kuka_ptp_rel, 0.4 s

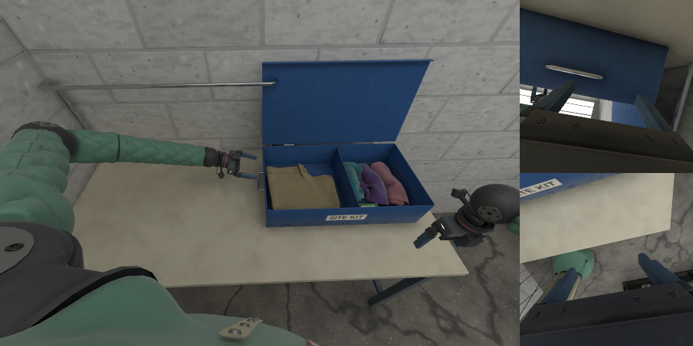R joints 74 73 -97 126 -108 75 34, 562 -370 241, 0 0 -100, 38 -92 0, 110. L joints 59 59 -97 90 1 30 55, 759 284 123, 35 -87 -34, 93 37 1, 109. Torso joints 924. Base. Head 20 49. Camera 136 27 859, 61 23 -76, 34 -94 0

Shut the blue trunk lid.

R: PTP_REL {A1 0.01, A2 0.06, A3 0.01, A4 0.09, A5 -0.02, A6 0.01, A7 0.03}
R: GRIP(110.0)
L: PTP_REL {A1 -0.10, A2 -0.41, A3 0.08, A4 -0.15, A5 0.04, A6 -0.26, A7 -0.06}
SET_base({forward 0.1, left 0.2, turn_left 0.05})
